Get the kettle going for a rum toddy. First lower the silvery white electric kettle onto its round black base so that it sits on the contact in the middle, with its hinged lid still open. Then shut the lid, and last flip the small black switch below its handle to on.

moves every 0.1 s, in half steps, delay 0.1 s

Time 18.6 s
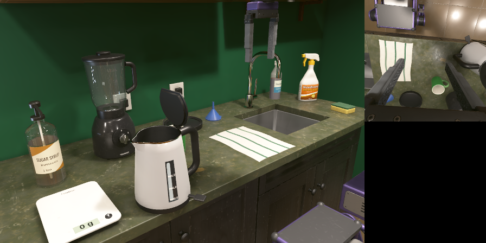C520 R554526445501600500418501443080e638478425

hold
R499504497503496499500
R497508497505490498500
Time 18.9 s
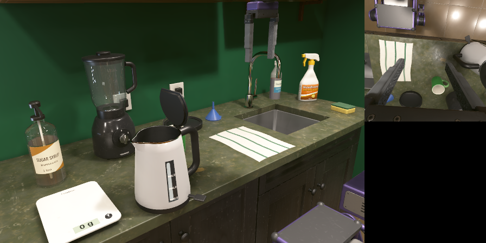C520 R554526445501600500418501443080e638478425

R495516496509482495500
R493522495512474492500
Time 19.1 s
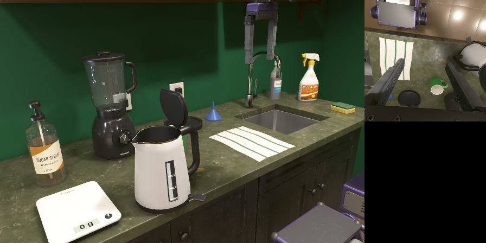C520 R554528444502600502421503439080e638478425

R492524492512470492500
R491524490514468493500
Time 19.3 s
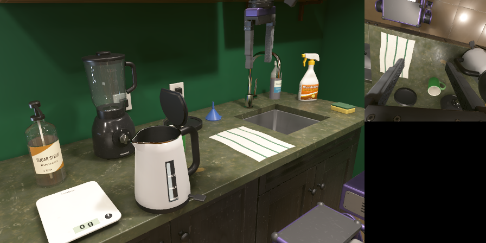C520 R553530444505600507428508431080e637478425

R491526490515468491500
R491526491515468491500
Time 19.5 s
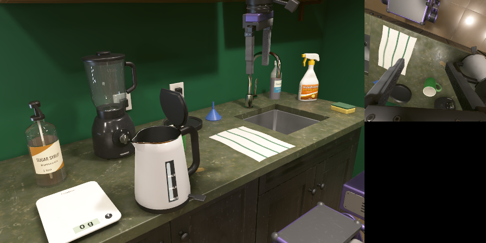C520 R553533443506599513437514423080e636479424

R490526493515466491500
R491526491517466492500
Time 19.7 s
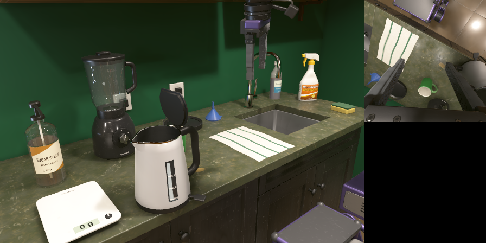C520 R552536442507598519448520417080e635479424

R489526491517468492500
R491526490515468491500
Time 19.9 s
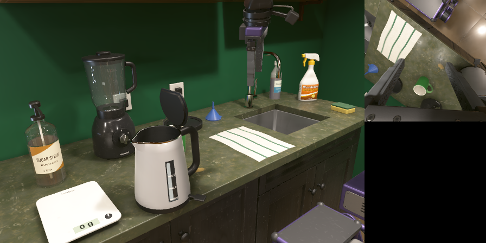C520 R550539441507596526459527413080e634479423

R491524491515468491500
R491524491515468491500
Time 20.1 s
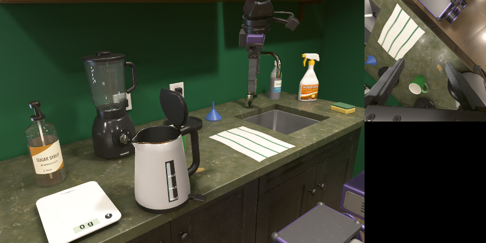C520 R549541440507594532471533410080e633479423

R489524491514466493500
R487526490514466493500
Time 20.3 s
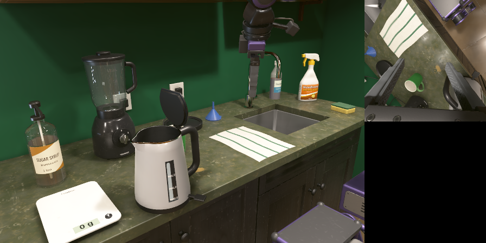C520 R548544439506592538483539409080e632479422

R489526491517468492500
R489524491517468492500
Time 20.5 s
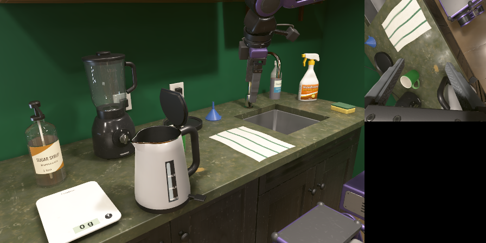C520 R547547438503590544496544410080e632479422

R489524491515468491500
R487524490515468491500
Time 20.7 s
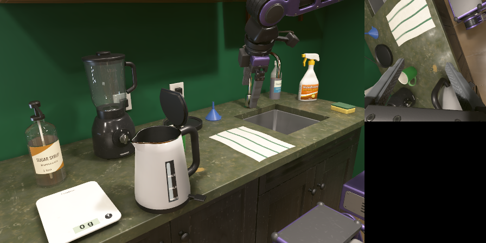C520 R546549437500587550508549413080e632479421

R485526489515466491500
R489524491514466493500
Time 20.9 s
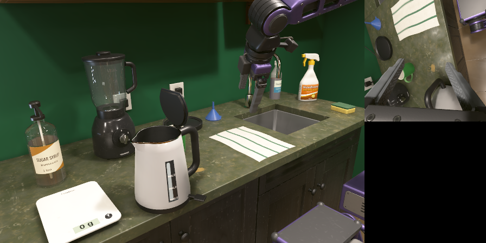C520 R544552436497584554520554418080e631480420

R489524491514468493500
R486524487515468491500
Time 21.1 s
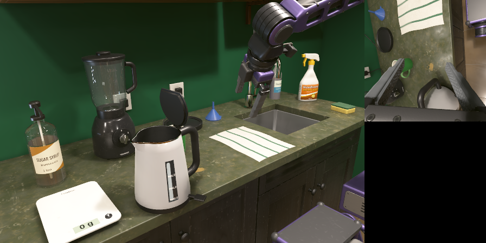C520 R543555435492581558532557424080e631480420

R483526488515468491500
R483524488515468491500
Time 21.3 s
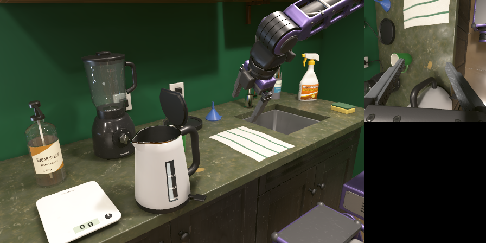C520 R541558434488578561543560432080e630480419

R480524487514466493500
R476524485516466494500
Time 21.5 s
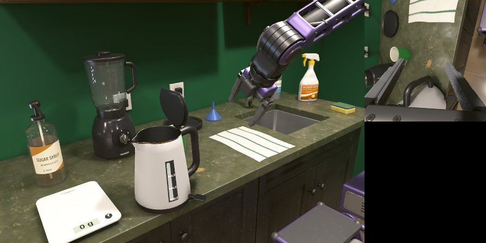C520 R540560432483575563553562441080e629480419

R473524486517468492500
R470526484515468491500
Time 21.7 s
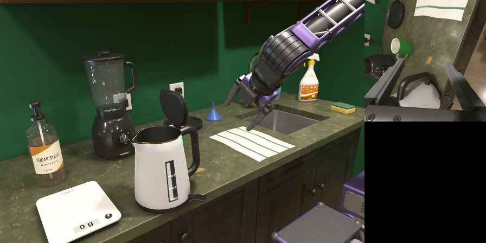C520 R537563431476572565561563452080e628480418

R466526483515468491500
R464524482515466491500
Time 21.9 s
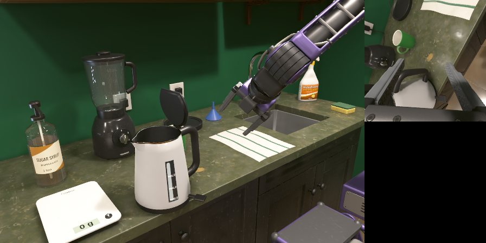C520 R533566429471569566568563463080e625481418

R462526481515466491500
R460524482514466493500
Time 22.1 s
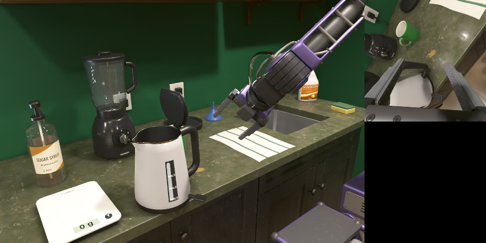C520 R529568427465567566574563476080e622482417

R460524482514468493500
R465522485511472494500
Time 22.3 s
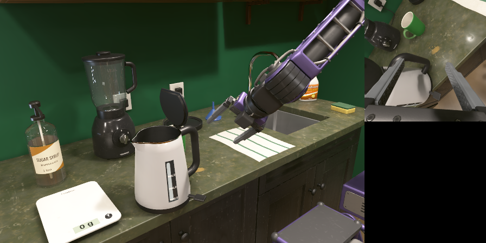C520 R525571425459564564578561489080e620483416

R472518485511478496500
R481510489508484497500
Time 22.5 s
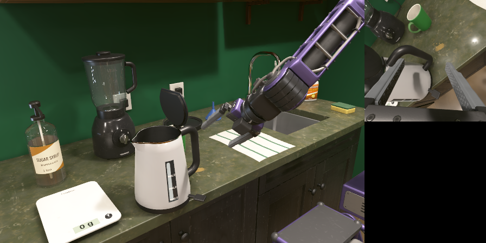C520 R521573424454563563580560499080e617484416

R488506493503490497500
R496502498
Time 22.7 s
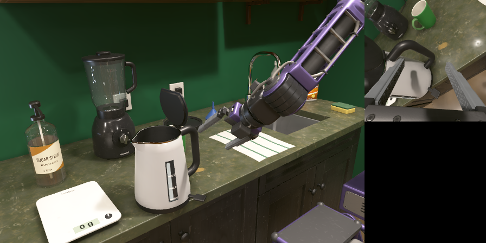C520 R520574423452562562581559505080e615485416

hold
hold
R498502504502500501500
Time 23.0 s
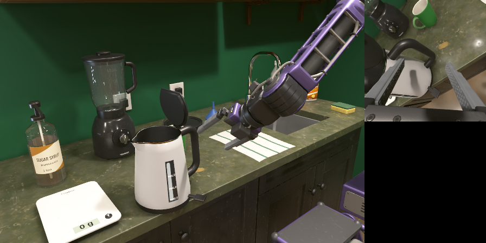C520 R519575422451562562581558506080e615485416

R490518513505500504500
R481536522509500509500
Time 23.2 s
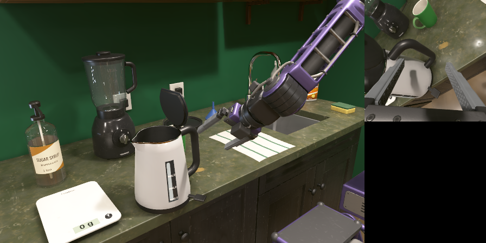C520 R519575423451561562581559506080e615485416

R470554537513500510500
R464560547513500510500
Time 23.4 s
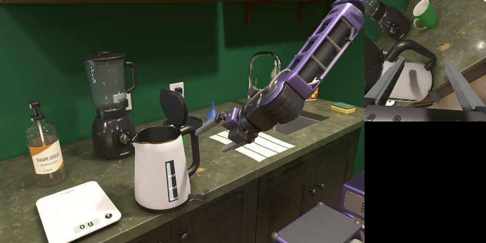C520 R517578425449558564579561508080e611487415

R459556554509500509500
R456546555
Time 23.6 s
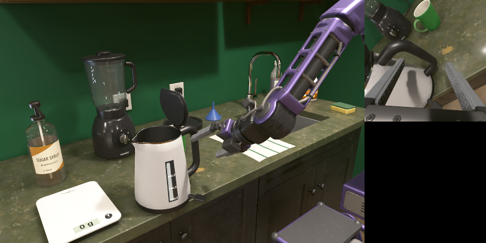C520 R513585430447553567577563511080e605490414

R460538550502500501500e462526503
R469530541502500501500e471522502
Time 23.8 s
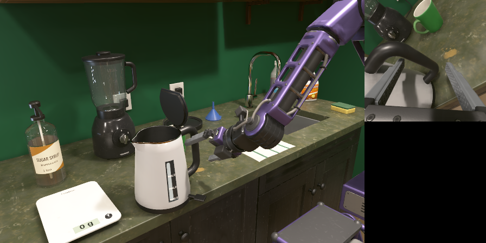C520 R509590436446550568576564512080e599494415

R474522530
R480518526
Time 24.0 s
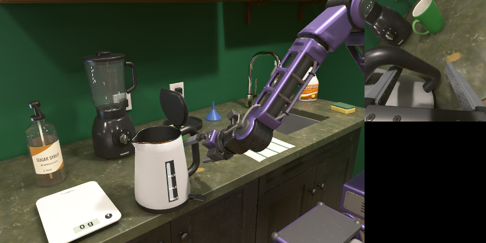C520 R505593440447550568576564512080e596496415

R490510513
hold
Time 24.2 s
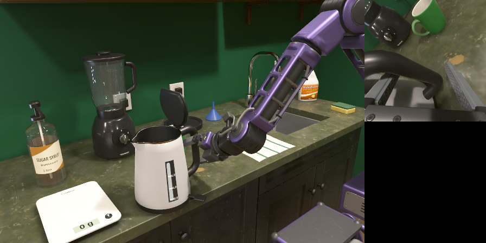C520 R503596443446550568575564512080e593498416

hold
hold
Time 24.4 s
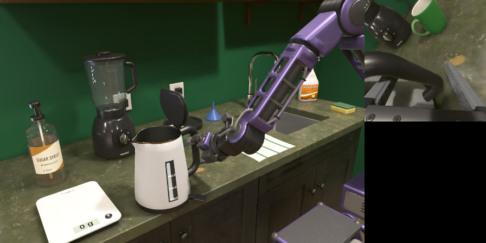C520 R502596444446550568575564512080e593498416

R498490499499500502497
R498480499497500503493
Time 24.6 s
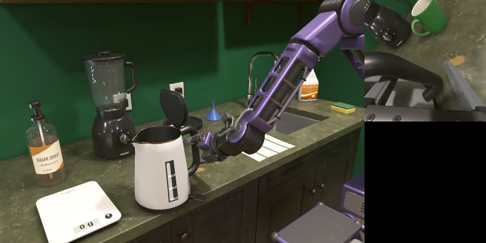C520 R502596444446550568575565512080e593498416

R499478497497502503500
R501484498496504505497
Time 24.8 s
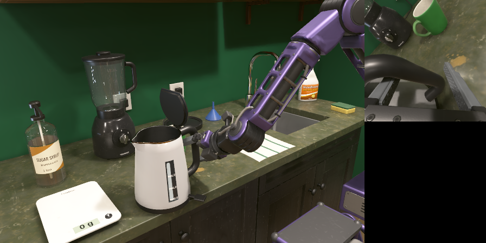C520 R502594444446550568575566512073e594497417

R498488499495504507500
R499486502495506507497
